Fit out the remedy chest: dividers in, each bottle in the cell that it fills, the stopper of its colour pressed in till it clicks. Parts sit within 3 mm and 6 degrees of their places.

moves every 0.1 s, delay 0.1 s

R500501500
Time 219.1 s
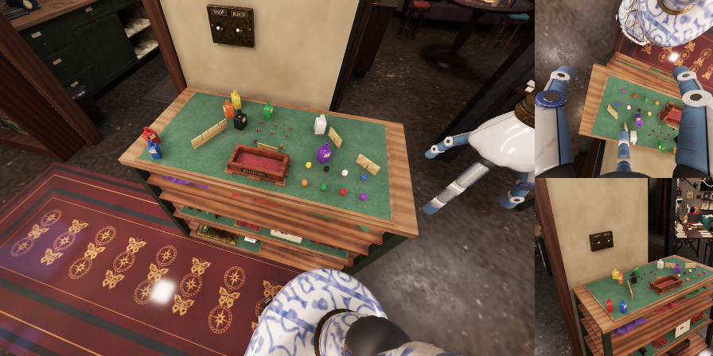C553 R587579304500600499409501542142t500418647i571541647m429541647e553530232 E525553

B501502500
B503508502
B505516503
B508523505
B511530506
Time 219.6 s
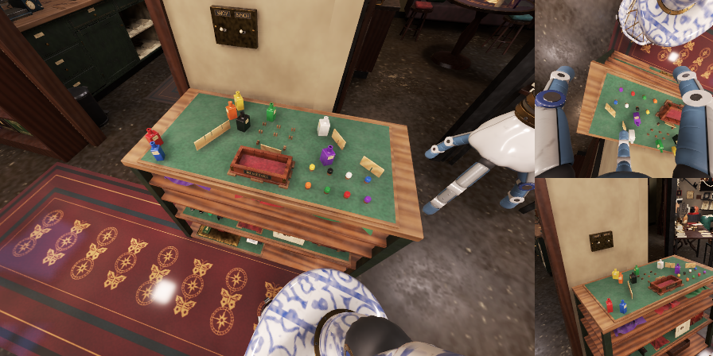C553 R587579305500600499409500542142t500418647i571541647m429541647e554530231 E525553

B514538508
B516544509
B517549510
B519554510
B520557511
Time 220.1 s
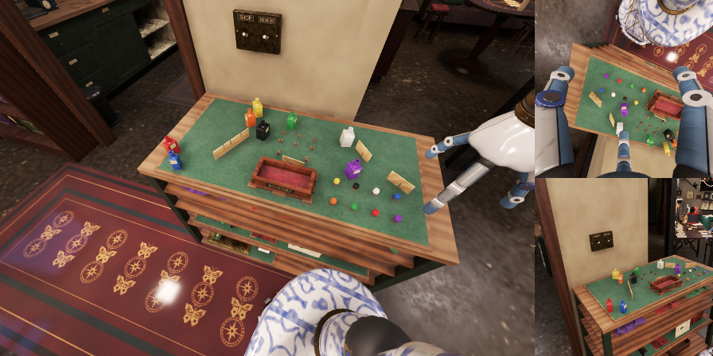C553 R587579305500600499409500542142t500418647i571541647m429541647e555530230 E525553

B521561512
B522564513
B523565513
B523565513
B522564513
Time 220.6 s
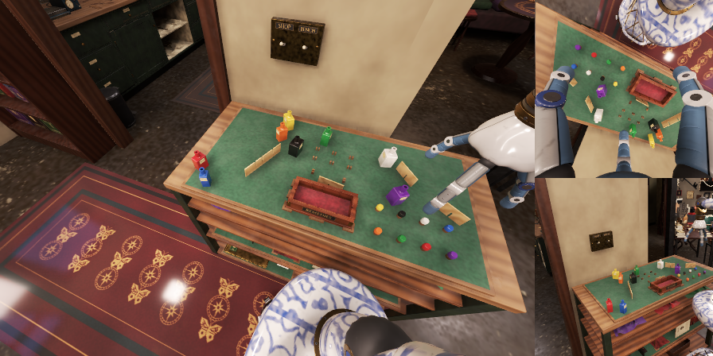C553 R587579305500600499409501542142t500418647i571541647m429541647e555530229 E525553

B522562513
B521560512
B520557511
B518553511
B517547510
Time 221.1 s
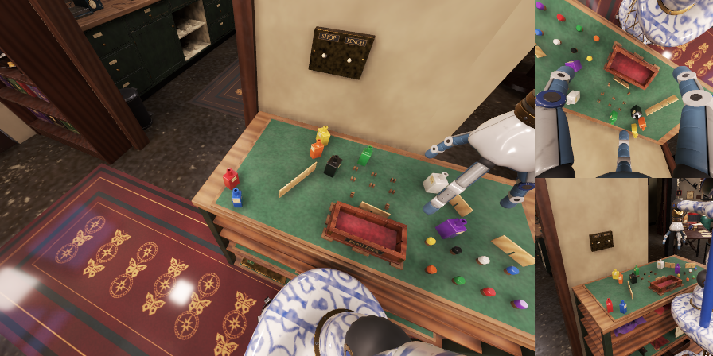C554 R587579304500600499409501542142t500418647i571541647m429541647e555530230 E525553

B515541508
B513536507
B510529506
B508521504
B505514503
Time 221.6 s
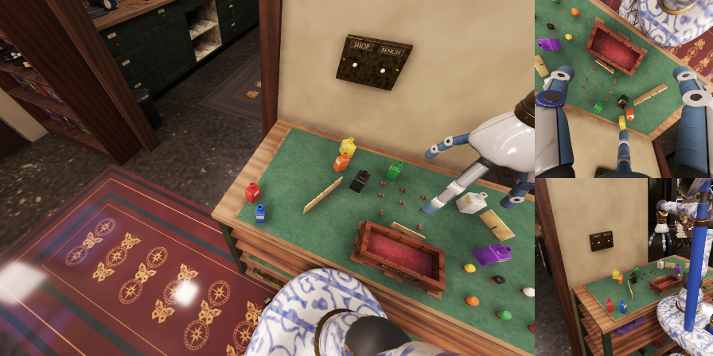C554 R587579304500600499409501542142t500418647i571541647m429541647e554530231 E525553

hold
hold
hold
hold
hold
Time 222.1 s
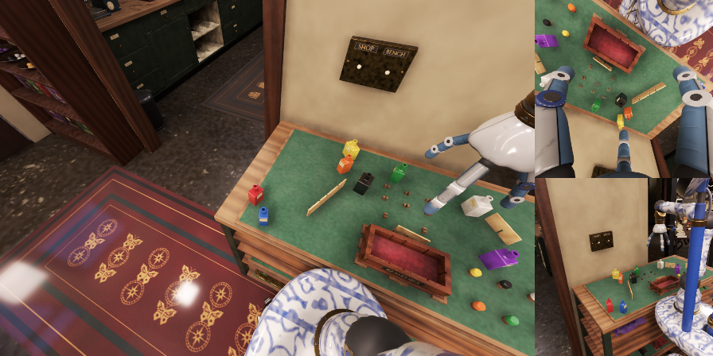C553 R587579305500600499409501542142t500418647i571541647m429541647e553530232 E525553

hold
hold
hold
E495500
E474501
E442502
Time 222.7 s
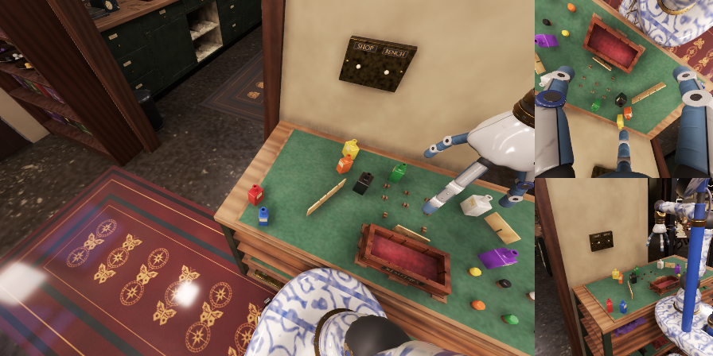C554 R586579306500600499409501541142t500418647i571541647m429541647e553530233 E525553

E409504
E388504
E385504
E399504
E430503
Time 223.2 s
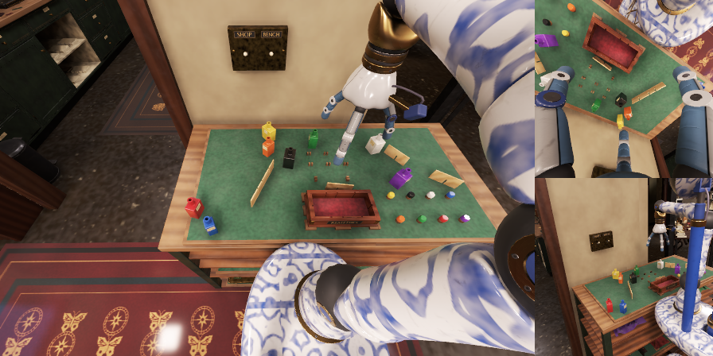C555 R539579339501600500400501492142t500418647i571541647m429541647e545530259 E496555

hold
hold
hold
hold
hold
hold
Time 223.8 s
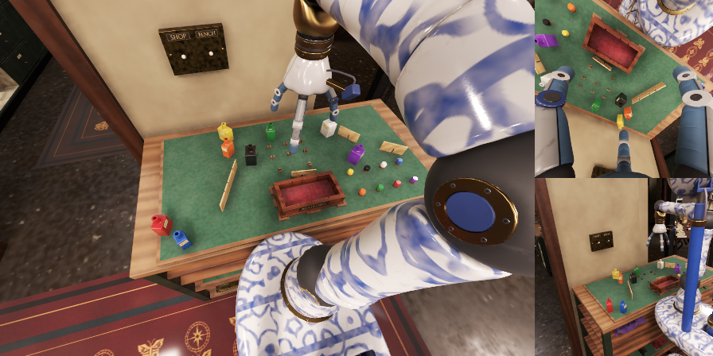C555 R518578344501600500404501474142t500418647i571541647m429541647e539530267 E485555

hold
R497504501t500506500i495497500m505497500
R494507501t500512500i490494500m510494500
R491510502t500511500i490494500m510494500
R489513503500501500500t500509499i491495499m509495499
R486516503t500506500i491495500m509495500
R483518504500502500500t500505500i490495500m510495500
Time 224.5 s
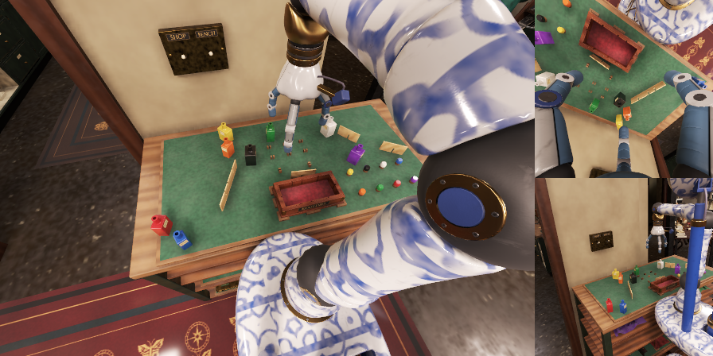C555 R515582345501600500403501474122t500431647i560534647m440534647e538529268 E485555

R481520505500504500500t500506500i490494500m510494500
R479522505500505501500t500507500i490494500m510494500
R478523505500505501500t500508500i490494500m510494500
R479523505501505500500t500508500i490494500m510494500
R479523505501506500500t500508500i490494500m510494500
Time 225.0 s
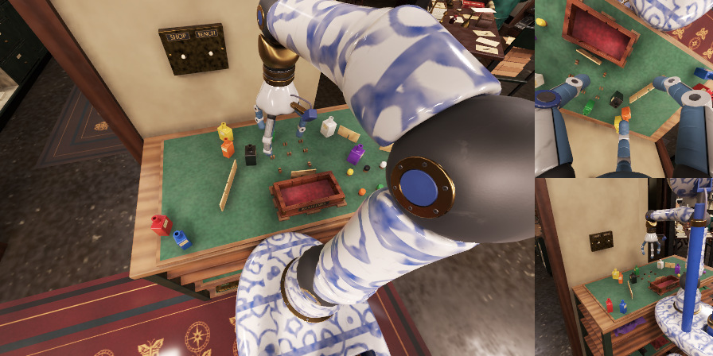C555 R504593348501600499402500481093t500441647i545526647m455526647e533529273 E485555

R478523504500506501500t500508500i490494500m510494500
R478522505500506501500t500509500i489494500m511494500
R479523505500507500500t500510500i489494500m511494500
R479523505500507500500t500512500i489494500m511494500
R478523505501506501500t500512500i489494500m511494500
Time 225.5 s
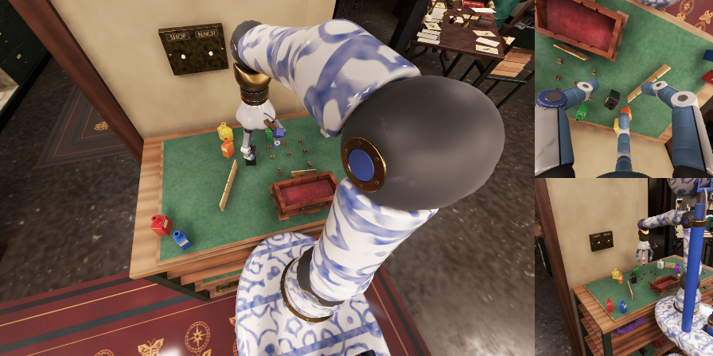C555 R492606351501600499400501493061t500454647i530518647m470518647e525529278 E485555

R478523505501506501500t500512500i495497500m505497500
R479522505500506500500t500512500i495497500m505497500
R479522505500506500500t500513500
R479523505501506501500t500505498i491495496m509495496
R479523505501506501500t500518492i474485485m526485485
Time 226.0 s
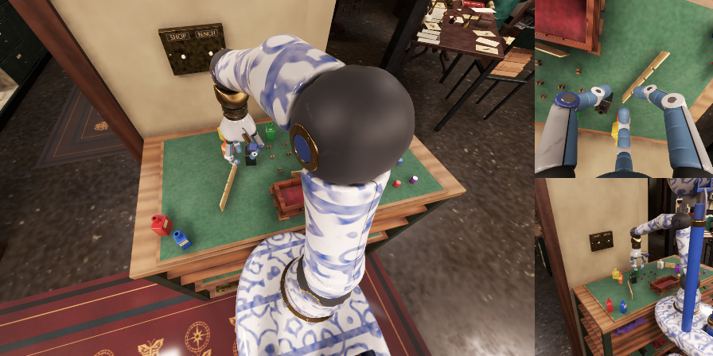C555 R480618353501600499400501505034t500473647i520512647m480512647e515531285 E485555

R480523505500505501500t500502499i499499499m501499499
R482521504500504501500t500512496i490494495m510494495
R485519503500503500500t500494504i512508506m488508506
R488517503500502500500
R489516503
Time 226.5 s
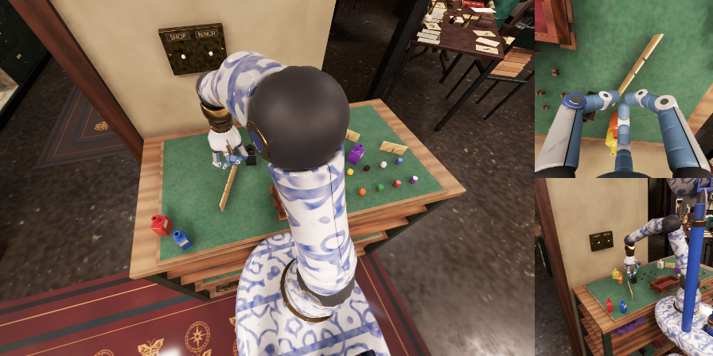C555 R469629356501600499401501514007t500485643i508505642m492505642e505534291 E485555

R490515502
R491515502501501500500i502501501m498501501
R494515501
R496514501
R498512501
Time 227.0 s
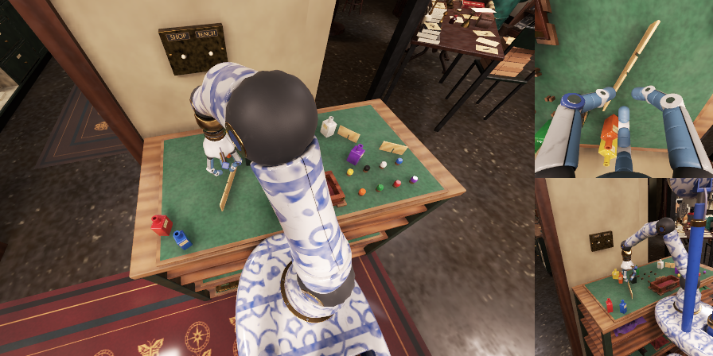C555 R464638357501600500401501516027t500478646i518511646m482511646e500537295 E485555

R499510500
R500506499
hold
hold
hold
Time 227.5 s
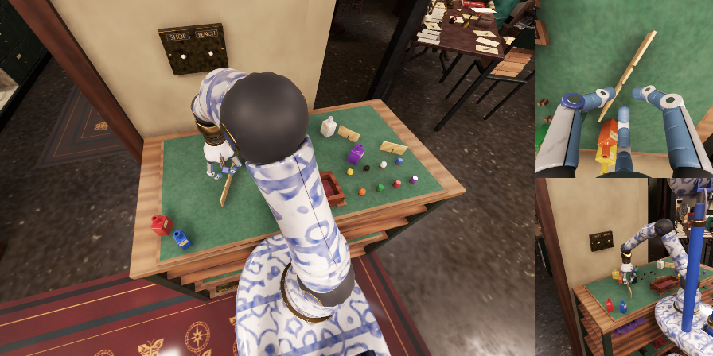C555 R463641357500600500401500516028t500478646i519511646m481511646e498538296 E485555

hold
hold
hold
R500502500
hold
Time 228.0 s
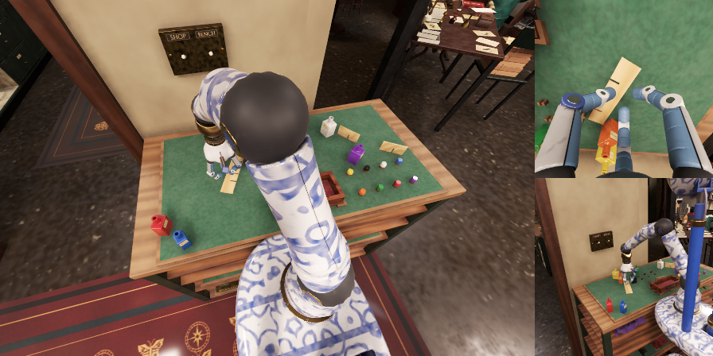C555 R463641357500600500401500516028t500478646i519511646m481511646e498538296 E485555

hold
hold
R500499508t500494500i506503500m494503500e496502501
R500499515t500489500i510506500m490506500
R499508517t500484500i515508500m485508500
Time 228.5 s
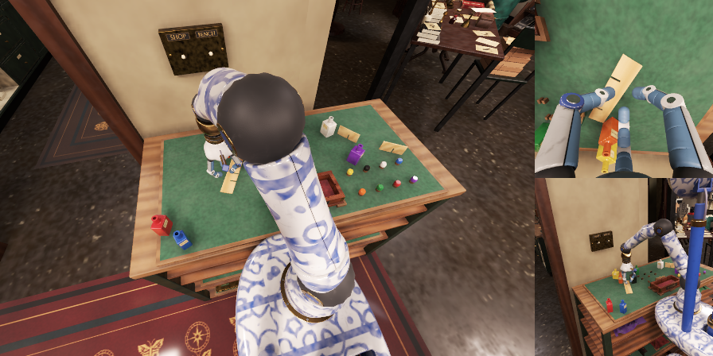C555 R463641360500600500401500516033t500475646i521512646m479512646e497539297 E485555

R500516516t500482500i516509500m484509500
R500519511t500482500i517510500m483510500
R500516504t500486500i513508500m487508500
R500510501
hold
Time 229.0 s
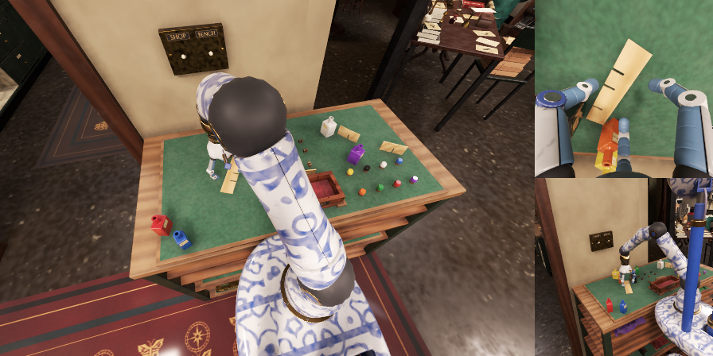C555 R463648365501600500401501516083t500450646i542525647m458525647e493543303 E485555

hold
hold
hold
R501508499
R501515499
R500516499
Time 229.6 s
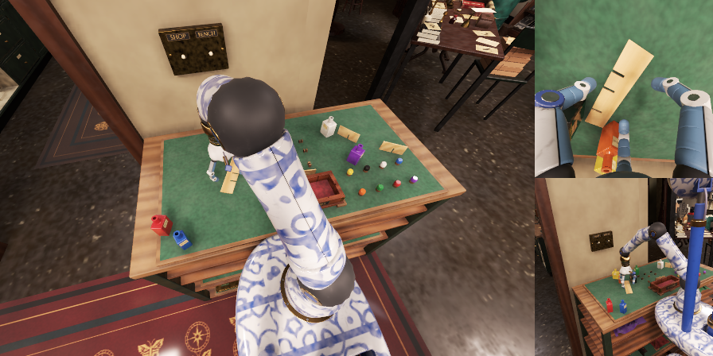C555 R463651365500600500401500516087t500448646i545526647m455526647e492544303 E485555

R500513499
R501511500
R501510500
R500506500
hold
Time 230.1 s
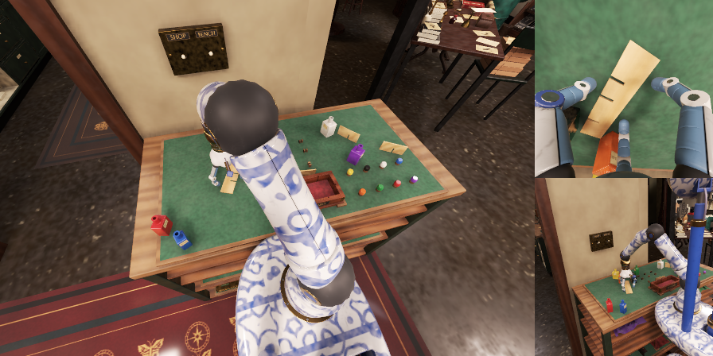C555 R463657365500600500401500516087t500448646i545526647m455526647e491546305 E485555

hold
hold
hold
R500502500
R500503500
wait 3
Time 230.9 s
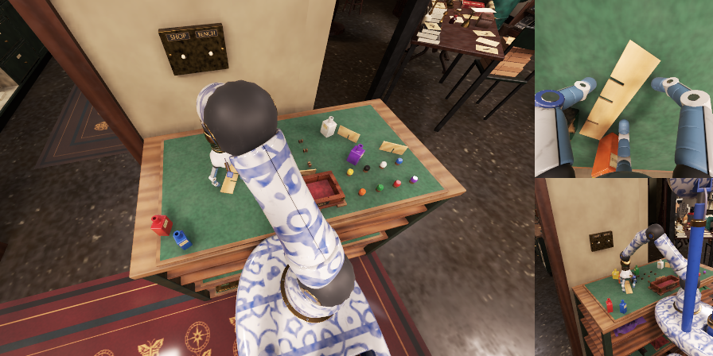C555 R463657365500600500401500516087t500448646i545526647m455526647e490546306 E485555

R500502500
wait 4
R500502500
R500503500
hold
Ri501500500
hold
Rm499500500
hold
hold
hold
R501501500
hold
hold
hold
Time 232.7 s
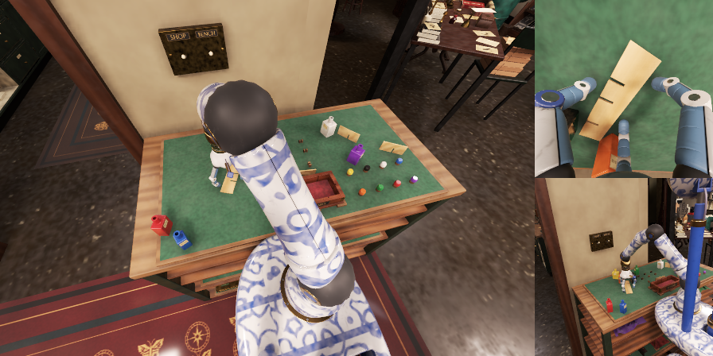C555 R463658365500600500401500516088t500448646i545526646m455526647e490546306 E485555

Rt500506500i495497500m505497500
Rt500511500i490494500m510495500
Rt500512500i490494500m510494500
Rt500512500i490494500m510494500
Rt500512500i490494500m510494500
Rt500505500i490494500m510494500
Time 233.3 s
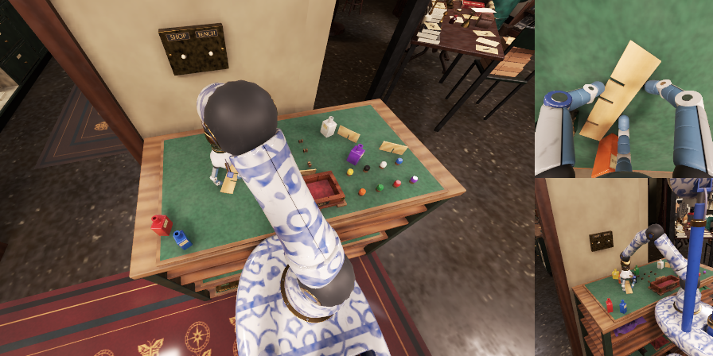C555 R463658365500600500401500516063t500462647i535520647m465520647e490546306 E485555

Rt500499500i496498500m505497500
Rt500498500i495497500m504497500
Rt500502499i498498499m502499499
R500502500t500508498i492495497m508495497
hold
hold
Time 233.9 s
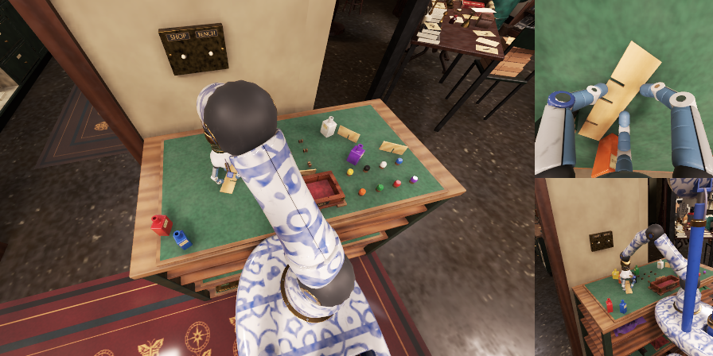C555 R463658365500600500401500516048t500467646i528517646m474516646e490546306 E485555

Rt500505499i494495498m506495498
Rt500506499i494494498m507494498
Rt500507499i493494498
Rt500508498i493493497m508493497
Rt500509497i492493497m508493496
R501500500t500507498i495494498m505494497
R501496500t500499500i504499500m495499500
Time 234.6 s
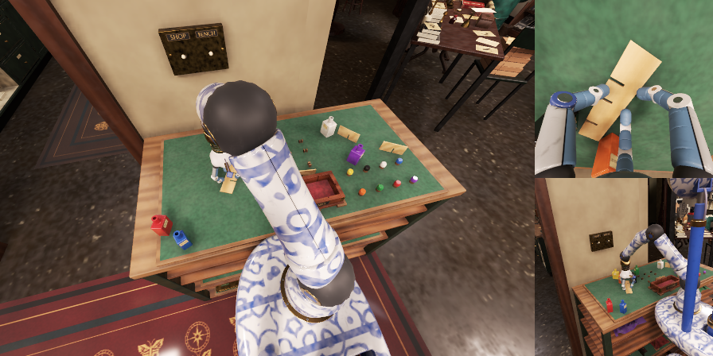C555 R463658365501600500401501516041t500468646i522516645m479516645e490546306 E485555

R500495500t500489501i515505502m484505502
Rt500487500i518507502m481508502
Rt500488500i515507501m484508501
Rt500494500i508504500
Rm497502500
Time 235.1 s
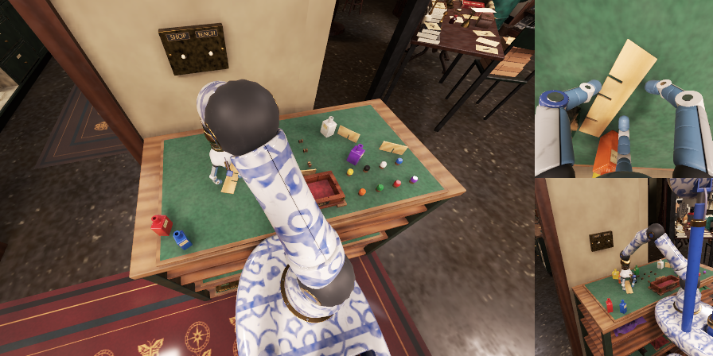C555 R463656365500600500401500516073t500455646i538522646m462522646e491546305 E485555

hold
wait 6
R502502500500500502500
R503504501500501502500
R502505500500501501500
R500506500
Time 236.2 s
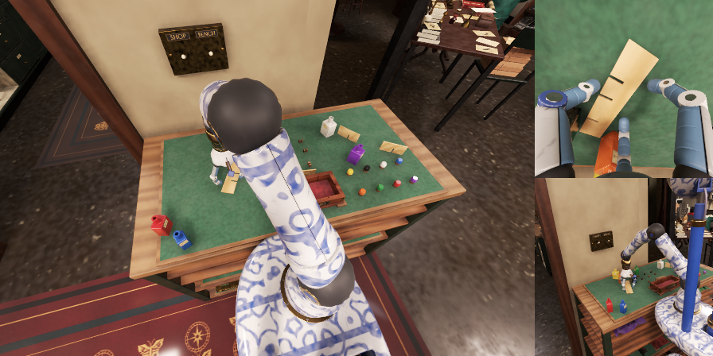C555 R464657365499600500401499516076t500454647i540523646m460523646e491545306 E485555

R500506500
R500505500
R500504500
hold
hold
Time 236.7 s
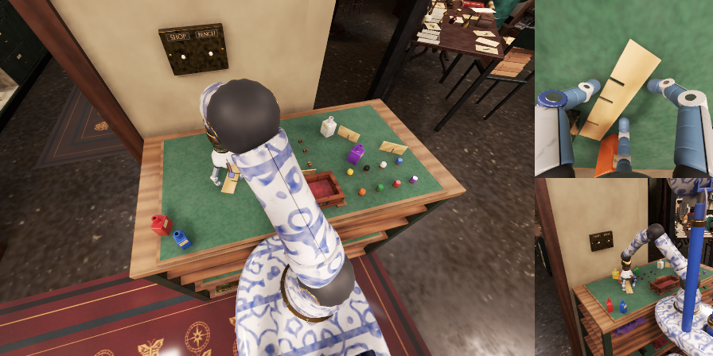C555 R464658365499600500401499516076t500454646i540523646m460523646e491546307 E485555

Rt500505500i495497500m505497500
Rt500511500i490495500m509494500
Rt500504500i496498500m504497500
Rt500509499i492495498m509495498
Rt500514498i488493497m512493497
hold
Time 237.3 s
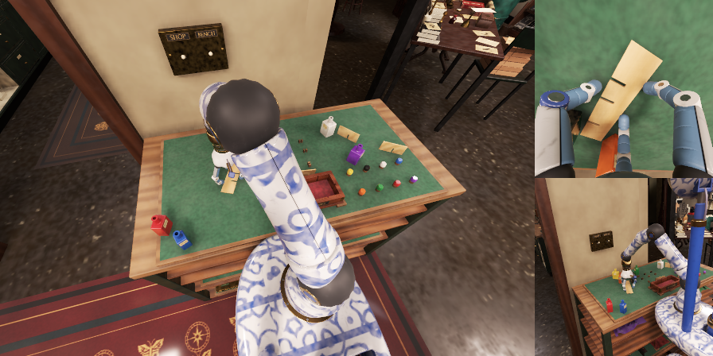C555 R464658365499600500401499517065t500456647i533519646m466519646e491546307 E485555

Rt500513498i491495498m509495498
Rt500508499i498497500m503497500
Ri501498500m500498500
Rt500507499m498498500
Ri500498500m500498500
Rt500506499i501498500m499498500
Rt500505499i501499500m499499500
R499502500i502499501m498499501
R499500500t500504500i503500501m497500501
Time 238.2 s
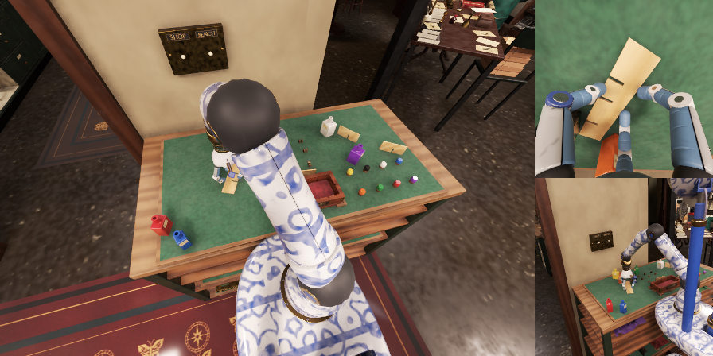C555 R464658365499600500401499516047t500463646i524516645m476516645e491546307 E485555

R499497499
R499495498t500503500
R499494497500500501500t500498501i504502501m496502501
R499494497
R499496497
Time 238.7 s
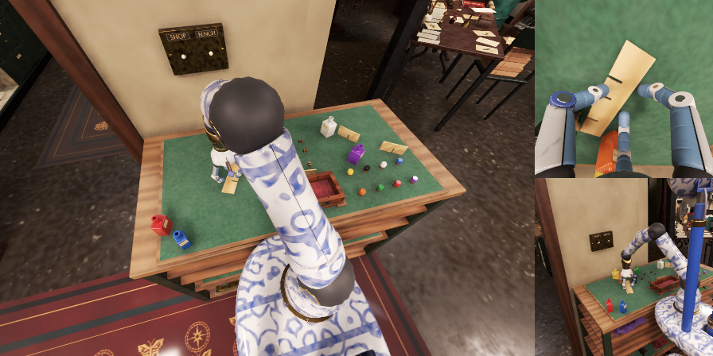C555 R464655364498600500401498516049t500467646i528516646m472517646e492545305 E485555

hold
hold
R500501500
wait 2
R502501502t500495500i505503500m495503500
R504502504500499499500t500491500i508505500m492504500
R503504503
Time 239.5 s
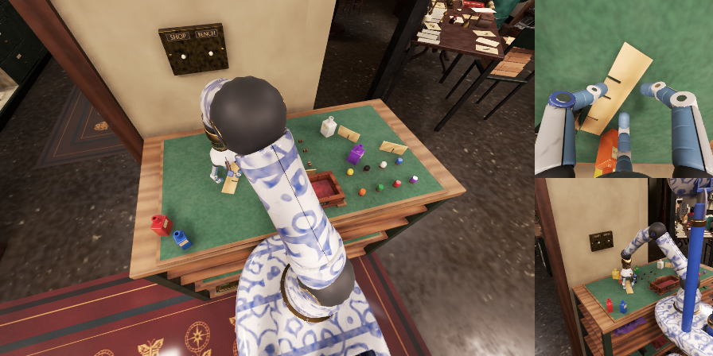C555 R464654364498600500401498516055t500464647i530518646m469518647e493544304 E485555

R501505501
R500506500i502501500
R500506500m499501500
R500505500
R500505500
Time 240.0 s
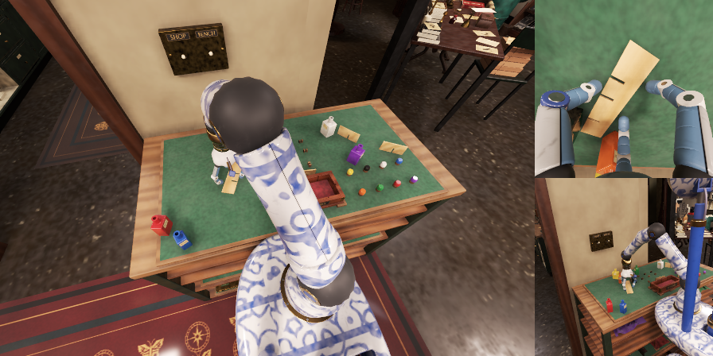C555 R465656365499600500401499515071t500456647i537522646m463521646e492545306 E485555

R500505500
R500504500
R500503500
hold
hold
Rt500506500i496497500m505497500
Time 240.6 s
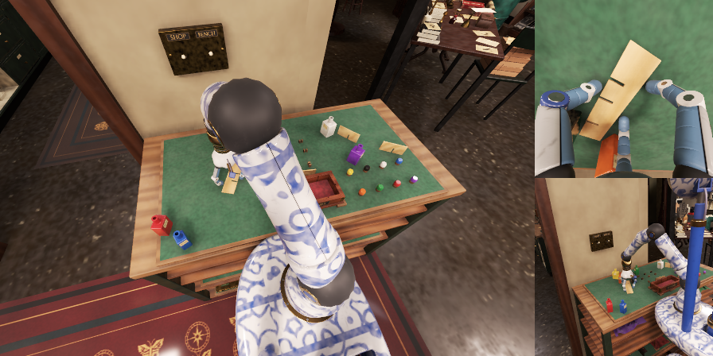C555 R465658365499600500401499515071t500456647i537522646m462522646e492546306 E485555

Rt500511500i491494500m510494500
Rt500512500i490494500m510494500
Rt500513500i490494500m510494500
Rt500510499
Rt500504499i498498499m503498499
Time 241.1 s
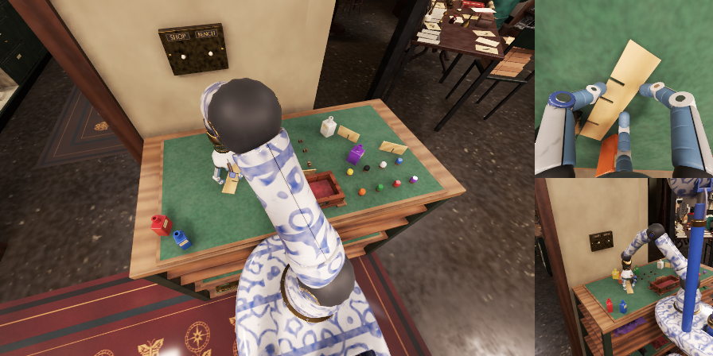C555 R465658365500600500401500516051t500464648i528517647m472517647e491546306 E485555

Rm501497498
hold
Ri501498499m500498499
Rt500503499i500499500
hold
hold
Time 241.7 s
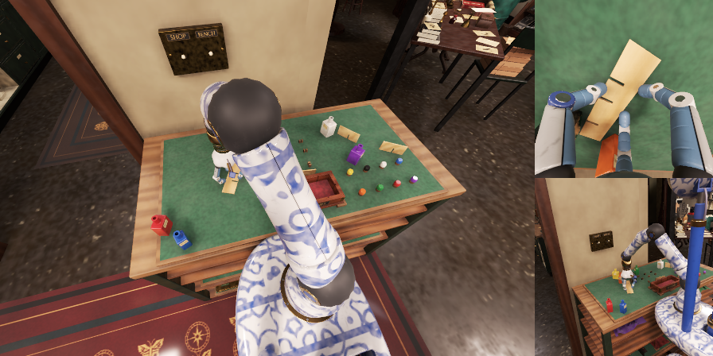C555 R465658365499600500401499516050t500464647i527517646m473516646e491546306 E485555

R500500500t500505499i497498499m503497499
R500498500i497497499m504497499
R499496499t500507499i495496499m505496499
R499495499t500505499i496497499m505497499
R500494498t500505499i496498499m504497499e500496493
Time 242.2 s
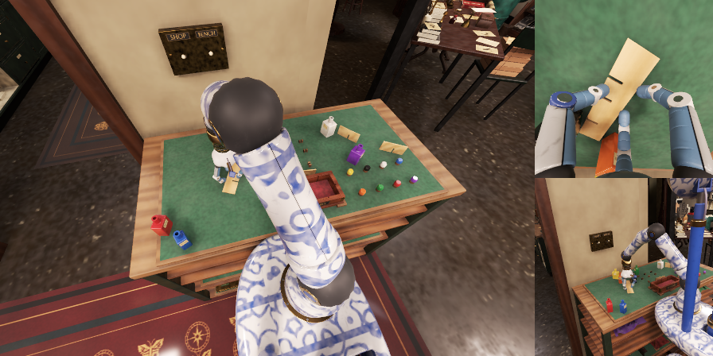C555 R465656364499600500401499516042t500469646i524514645m476514645e492545306 E485555

R500495498t500504499i496498499m504497499
R499498498t500501501i500500502m500500502
Rt500501502
R500501500t500498501i502501501m498501501
Rt500502500i497498499m503498499
